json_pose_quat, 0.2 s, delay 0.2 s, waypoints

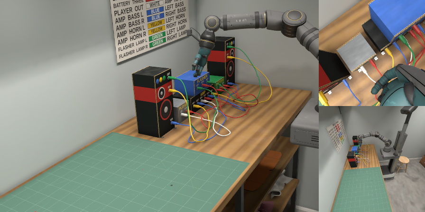R 593 95 224, 2 85 -52, 20 -52 -83, 14, tips 14 21 91, 14 58 92, 5 36 63. Base. Camera -136 1420 664, 53 -77 -35, -84 -54 -7
{"arm": {"position": [0.593, 0.095, 0.224], "rotation": [0.484, -0.869, -0.084, -0.060], "gripper": 0.014, "thumb": [0.014, 0.021, 0.091], "index": [0.014, 0.058, 0.092], "middle": [0.005, 0.036, 0.063]}, "base": [0.000, 0.000, 0.000]}

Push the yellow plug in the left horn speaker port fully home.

{"arm": {"position": [0.585, 0.116, 0.199], "rotation": [0.553, -0.822, 0.044, -0.124], "gripper": 0.009, "thumb": [0.014, 0.024, 0.091], "index": [0.014, 0.054, 0.092], "middle": [0.006, 0.036, 0.062]}}
